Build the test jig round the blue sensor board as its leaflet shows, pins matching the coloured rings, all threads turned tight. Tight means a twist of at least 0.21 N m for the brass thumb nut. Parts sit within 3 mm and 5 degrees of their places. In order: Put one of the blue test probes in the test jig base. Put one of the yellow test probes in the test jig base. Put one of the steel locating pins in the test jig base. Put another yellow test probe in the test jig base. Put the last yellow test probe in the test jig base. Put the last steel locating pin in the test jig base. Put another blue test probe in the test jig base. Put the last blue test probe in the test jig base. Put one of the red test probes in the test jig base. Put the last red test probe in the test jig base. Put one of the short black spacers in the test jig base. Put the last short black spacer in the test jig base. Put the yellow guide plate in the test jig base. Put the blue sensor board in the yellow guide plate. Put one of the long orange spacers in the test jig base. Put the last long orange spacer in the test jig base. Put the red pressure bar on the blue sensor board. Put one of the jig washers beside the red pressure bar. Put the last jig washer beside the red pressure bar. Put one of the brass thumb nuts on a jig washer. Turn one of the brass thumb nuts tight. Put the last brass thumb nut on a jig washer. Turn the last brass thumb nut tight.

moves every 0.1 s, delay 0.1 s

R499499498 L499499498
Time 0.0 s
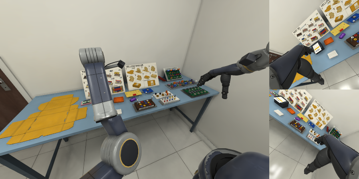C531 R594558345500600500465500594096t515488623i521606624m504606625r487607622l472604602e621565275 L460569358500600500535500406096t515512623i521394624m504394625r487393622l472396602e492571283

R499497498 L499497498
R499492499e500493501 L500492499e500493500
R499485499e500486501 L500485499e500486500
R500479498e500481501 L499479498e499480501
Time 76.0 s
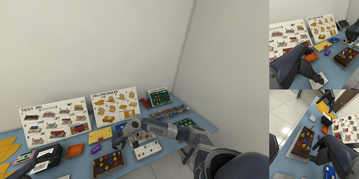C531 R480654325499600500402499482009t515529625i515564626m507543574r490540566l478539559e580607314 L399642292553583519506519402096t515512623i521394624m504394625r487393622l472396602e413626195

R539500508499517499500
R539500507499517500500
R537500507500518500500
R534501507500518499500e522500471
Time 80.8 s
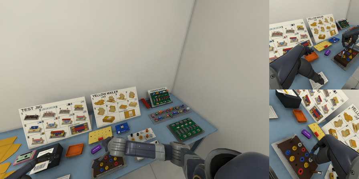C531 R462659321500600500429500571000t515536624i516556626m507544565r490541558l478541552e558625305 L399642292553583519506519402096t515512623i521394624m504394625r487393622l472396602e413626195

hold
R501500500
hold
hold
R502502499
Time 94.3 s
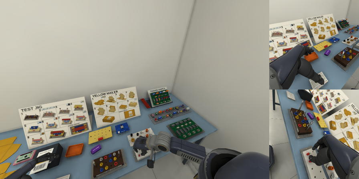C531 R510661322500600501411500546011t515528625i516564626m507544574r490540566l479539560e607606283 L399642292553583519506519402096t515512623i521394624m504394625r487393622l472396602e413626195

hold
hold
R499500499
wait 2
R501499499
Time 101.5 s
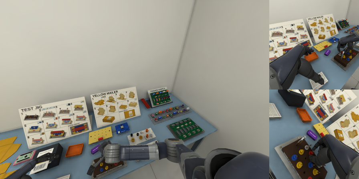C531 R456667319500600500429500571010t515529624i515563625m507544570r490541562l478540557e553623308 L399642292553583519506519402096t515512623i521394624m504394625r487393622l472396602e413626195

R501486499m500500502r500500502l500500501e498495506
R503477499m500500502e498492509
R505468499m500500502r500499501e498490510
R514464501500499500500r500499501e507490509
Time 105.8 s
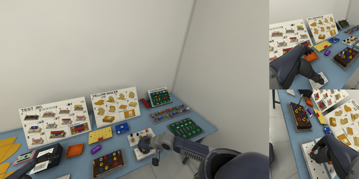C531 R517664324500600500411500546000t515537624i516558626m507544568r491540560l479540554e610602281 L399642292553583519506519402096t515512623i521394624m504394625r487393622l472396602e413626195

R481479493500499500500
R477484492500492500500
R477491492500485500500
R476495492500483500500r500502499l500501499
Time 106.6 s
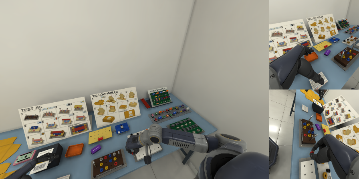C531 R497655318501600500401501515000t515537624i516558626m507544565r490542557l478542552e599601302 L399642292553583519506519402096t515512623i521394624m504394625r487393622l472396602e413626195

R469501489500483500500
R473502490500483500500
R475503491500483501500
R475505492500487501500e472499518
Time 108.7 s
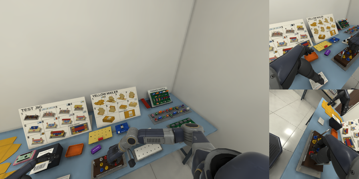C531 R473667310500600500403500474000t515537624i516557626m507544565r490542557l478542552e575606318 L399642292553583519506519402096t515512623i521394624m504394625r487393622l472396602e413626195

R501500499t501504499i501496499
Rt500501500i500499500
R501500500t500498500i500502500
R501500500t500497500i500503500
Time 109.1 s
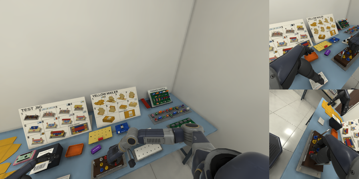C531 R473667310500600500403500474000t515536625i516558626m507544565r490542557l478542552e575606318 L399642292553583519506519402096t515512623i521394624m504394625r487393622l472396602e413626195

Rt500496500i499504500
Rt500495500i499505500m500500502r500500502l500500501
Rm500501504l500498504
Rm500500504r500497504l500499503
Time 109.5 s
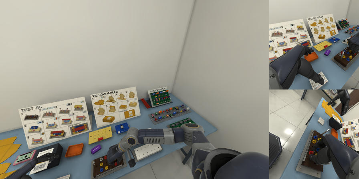C531 R474667310500600500403500474006t515532625i515562626m507544565r490542558l478542552e575606317 L399642292553583519506519402096t515512623i521394624m504394625r487393622l472396602e413626195

Rm500500504r500498504l501498505
Rr500499503l501499504
R501494499r500500502l501499503
R501483499m499500502r500500502l500500502
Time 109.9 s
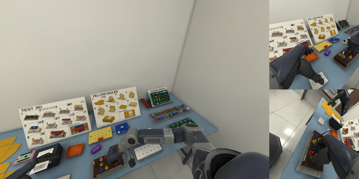C531 R473667310500600500403500474009t515530624i515564626m507544570r490540562l479539558e575606317 L399642292553583519506519402096t515512623i521394624m504394625r487393622l472396602e413626195

R501471501r500500502e502486508
R503462504m500500502r500500502e503480511
R505459509m500500502r500500502e506480509
R509463517e507481506
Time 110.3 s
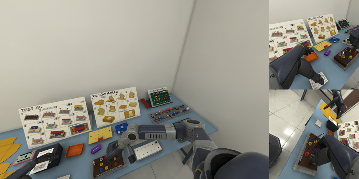C531 R474656311500600500403500474009t515530624i515564626m506544572r490540565l478539560e576600321 L399642292553583519506519402096t515512623i521394624m504394625r487393622l472396602e413626195

R510474520
R509487518m500500501
R507495512
R504498505
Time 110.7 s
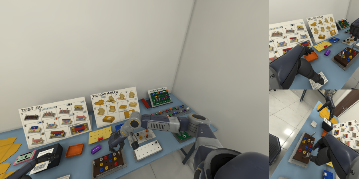C531 R477644319500600500403500474009t515530624i515564626m506544574r490540566l478539560e579594322 L399642292553583519506519402096t515512623i521394624m504394625r487393622l472396602e413626195

hold
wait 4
R501500499
hold
R501500499
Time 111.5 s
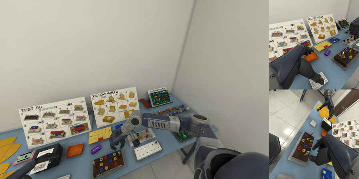C531 R478644320500600500403500474009t515530624i515564626m506544574r490540566l478539560e579594322 L399642292553583519506519402096t515512623i521394624m504394625r487393622l472396602e413626195

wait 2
Rt500499500i500502500m500500501
Rt500490502i500512502m499501512
Rt500475502i502525502m498510532
Rt500465499i505534499m498539546
Rt501469496i508526497m501560536
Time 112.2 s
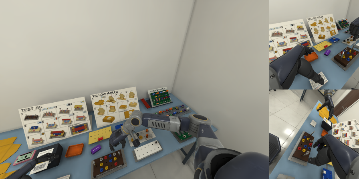C531 R478644320500600500403500474037t515513627i516583628m505548598r490540566l478539560e580594322 L399642292553583519506519402096t515512623i521394624m504394625r487393622l472396602e413626195

Ri507517496m502545516
Rt500491498m502526502
Ri501503499m501510500
Rt500499500
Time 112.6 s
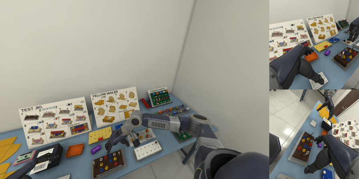C531 R478644320500600500403500474096t515488623i524606624m506603625r490540566l478539560e580594322 L399642292553583519506519402096t515512623i521394624m504394625r487393622l472396602e413626195

Rm500502500
hold
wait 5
R505500508
R509500517500501500500t500503501i500498501m500497500
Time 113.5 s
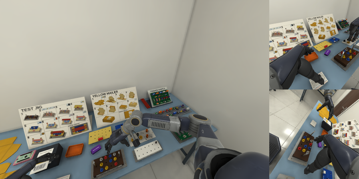C531 R478644320500600500404500474096t515488623i524606624m506606625r490540566l478539560e580594322 L399642292553583519506519402096t515512623i521394624m504394625r487393622l472396602e413626195

R509499517500505500500
R508499513500509500500t500505501i500495501m500497500
R507499511500511500500t500505501i500497501m500499500
R507500511500511500500t500508502i500497501m500498500r500500498l501500498e508497497
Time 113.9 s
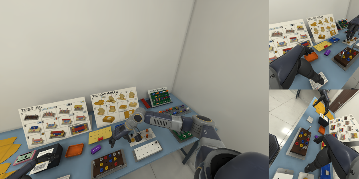C531 R482644328500600499401500483095t515492624i524601625m506603625r490540566l478539560e582594320 L399642292553583519506519402096t515512623i521394624m504394625r487393622l472396602e413626195

R507500513501511500500t500503500i500496500m500495500r499500500l501500500
R507499515501512500500t500503500i500497500r500500501
R508499516500512500500i500498499m500495500r500500501l500500501
R509500517500511500500t500503500i500497500m500495500
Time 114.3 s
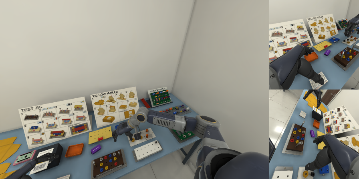C531 R485644334500600500400500501086t515498625i524598626m506599625r490540566l479539559e586593319 L399642292553583519506519402096t515512623i521394624m504394625r487393622l472396602e413626195

R510500517500511500500t500503500i500496500m500495500
R510500518500511500500t500503500i500496500m500495500
R509501518501512500500t500503500i500497500m500495500
R509502517501512500500i500493500m500495500e504498498
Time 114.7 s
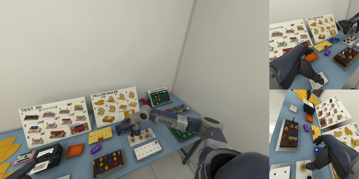C531 R489644342500600500402500518077t515501625i523593626m506592625r490540566l479539560e588593317 L399642292553583519506519402096t515512623i521394624m504394625r487393622l472396602e413626195

R509504515500511500500t500503500i500496500m500495500e504499498
R508505514500511500500t500507500i500494500m500495500e502501498
R507506513500511500500t500509500m500495500
R507507512501511500500t500509500i500493500m500495500
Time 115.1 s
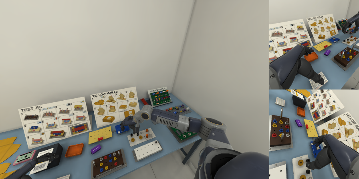C531 R492646349500600500407500535065t515507625i523587626m506586625r490540566l479539560e590593315 L399642292553583519506519402096t515512623i521394624m504394625r487393622l472396602e413626195

R506509511501511500500t500502500i500496500m500495500
R506510510500509500500t500502500i500496500m500495500
R505513509500505500500t500503500i500496500m500495500
R505515508t500507500i500495500m500495500
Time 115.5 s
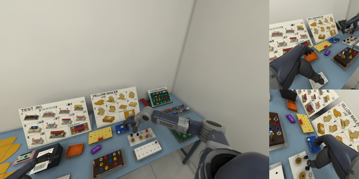C531 R494650355500600500413500549053t515512625i523581626m506580625r490540566l479539560e590596314 L399642292553583519506519402096t515512623i521394624m504394625r487393622l472396602e413626195

R504517507t500503500i500495500m500495500
R504518506t500504500i500494500m500495500
R503520504t500504500i500494500m500495500e497506499
R502521502t500505500i500494500m500495500
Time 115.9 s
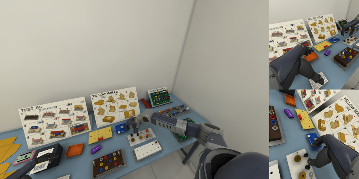C531 R496658358500600500413500549041t515517625i523574626m506573625r490540566l479539560e589599312 L399642292553583519506519402096t515512623i521394624m504394625r487393622l472396602e413626195

R501520501t500505500i500495500m500496500
R501517500t500502500i500498500m500499500
R501510499t500506499i500496499m500497499r500500499l500500499
R501503499t500503500i500499500m500499500r500501500l501500500
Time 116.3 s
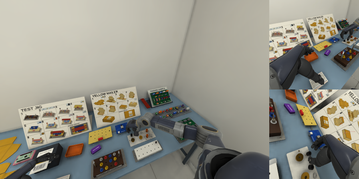C531 R496667359500600500413500549032t515522625i523569626m506569625r490540566l479539560e588603311 L399642292553583519506519402096t515512623i521394624m504394625r487393622l472396602e413626195

Rt500502500r500501500
Rr500500501
hold
hold
hold
R500499499
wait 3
R501506500
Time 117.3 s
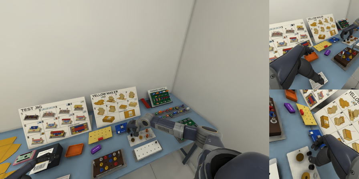C531 R496667359500600500413500549028t515525625i523568626m506568625r490540567l479539560e588603311 L399642292553583519506519402096t515512623i521394624m504394625r487393622l472396602e413626195

R501513500t500506500i500494500m500496500
R500514499m500495500
R500512499t500506500i500493500m500495500
R501507499t499506500i500493500m500495500
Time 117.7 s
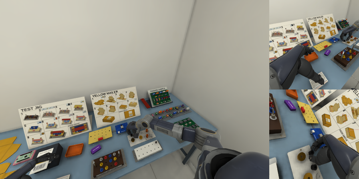C531 R496672359500600500413500549019t516530625i523563626m506564625r490540567l479539560e587605310 L399642292553583519506519402096t515512623i521394624m504394625r487393622l472396602e413626195

R501502499t499505500i500493500m500495500
Rt500506500i500493500m500495500
R501499499500499500500t500503499i500497499m500499500
Rt501508497i499495498m500498498r500500499l500500499
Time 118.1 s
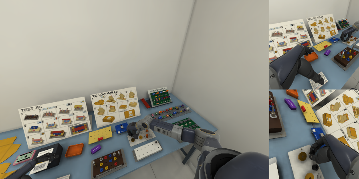C531 R496673359500600500413500549011t514533626i524557627m506560626r490540567l479539560e586606310 L399642292553583519506519402096t515512623i521394624m504394625r487393622l472396602e413626195

Rt502514495i498494497m500495497r500500497l500500498
Rt503517495i498492497m500493497l500500497
Ri498491497r500500497
R500498499r500500497l501500497
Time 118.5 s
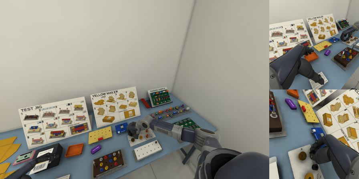C531 R496673359500600500412500548008t514535624i524557626m506560625r490540564l479539557e586606310 L399642292553583519506519402096t515512623i521394624m504394625r487393622l472396602e413626195

R500492499t502512496i498492497m500494498r500500497
R500483499t502510497i499493497m500495498r500500497l501501498e503491504
R499474497r500500497l500500498e505487505
R497468493l500500498e505487505
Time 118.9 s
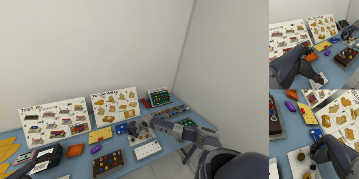C531 R496668358500600500412500548009t514535625i524557626m506560625r490540560l479540554e587604311 L399642292553583519506519402096t515512623i521394624m504394625r487393622l472396602e413626195

R492465485r500501497l500500498e504488505
R486465476500501500500e500491506
R480470469500504500500e494498506
R476478464500507500500t503512496i498493498r499501499l500501499e488505506
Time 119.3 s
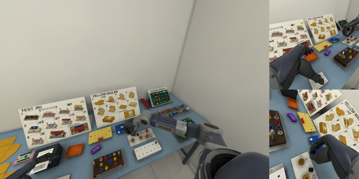C531 R491654351500600500413500550009t514535625i525557626m506560625r491541557l479540552e589599313 L399642292553583519506519402096t515512623i521394624m504394625r487393622l472396602e413626195

R473486461500509500500t503514495m500494497e480511507
R470491461500509500500t503515495i497491497m500493497r499501499e473515508
R468494462500508501500r500502499l500501499e466515509
R467497463500507500500
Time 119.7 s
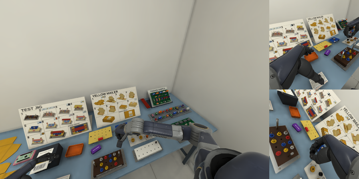C531 R479648334500600501420500560008t515535624i524557626m507560625r490542556l478541551e581604316 L399642292553583519506519402096t515512623i521394624m504394625r487393622l472396602e413626195

R466499464500507500500
R464500466500508500500t503512496i499492497m499494497
R463500468500509500500t503511497m499495498e446509505
R462500470500509501500t503510497e445504502
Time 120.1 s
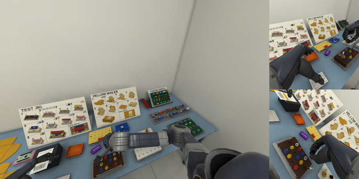C531 R463647319500600500428500569008t515535624i524557626m506559625r490543556l478542551e561610319 L399642292553583519506519402096t515512623i521394624m504394625r487393622l472396602e413626195

R464500473500507501500i498493498e449502499
R469500477500504500500t502512496e456500497
R477499483500502500500e468498497
R485499489
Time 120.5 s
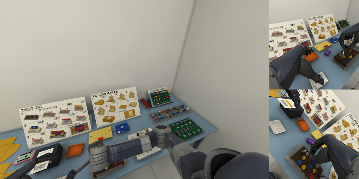C531 R448648308500600500435500576008t515535624i524557626m506559625r490543556l478542551e539611319 L399642292553583519506519402096t515512623i521394624m504394625r487393622l472396602e413626195

R493499494
hold
hold
Ri498492497
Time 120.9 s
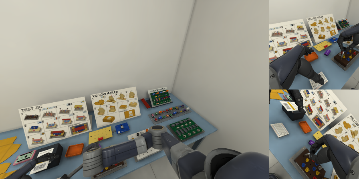C531 R445647306500600500435500576008t515535624i524557626m506559625r490543556l478542551e533611318 L399642292553583519506519402096t515512623i521394624m504394625r487393622l472396602e413626195

hold
hold
R502500500
hold
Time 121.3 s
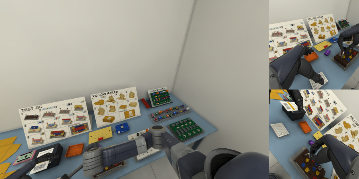C531 R445647306500600500435500576008t515535624i524557626m506559625r490543556l478542551e533611318 L399642292553583519506519402096t515512623i521394624m504394625r487393622l472396602e413626195

R502500499
hold
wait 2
R501503499500500502500
R500507499500500503500
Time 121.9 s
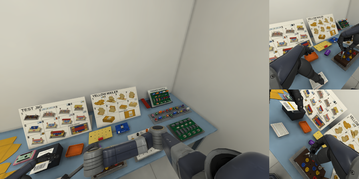C531 R445648306500600500435500576008t515535624i524557626m506559625r490543556l478542551e534611318 L399642292553583519506519402096t515512623i521394624m504394625r487393622l472396602e413626195

R501510499
R501511500
R501512500
R501511499
